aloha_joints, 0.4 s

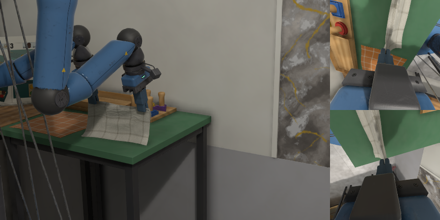R joints 8 -19 135 2 -102 -97, 350 -246 919, 24 0 -97, 97 0 24, 2. L joints -50 1 117 -11 -109 -44, 350 -45 919, 24 0 -97, -97 -1 -24, 3. Torso joints 718. Base. Camera -964 -1186 1360, 81 53 -27, 54 -84 -2
[-0.876, 0.011, 2.045, -0.194, -1.894, -0.761, 0.03, 0.138, -0.330, 2.363, 0.031, -1.787, -1.700, 0.03, 0.718, 0.000, 0.000, 0.000]

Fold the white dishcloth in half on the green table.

[-0.714, 0.133, 1.761, -0.103, -1.779, -0.874, 0.05, 0.102, -0.130, 2.056, 0.015, -1.763, -1.670, 0.03, 0.718, 0.000, 0.000, 0.000]
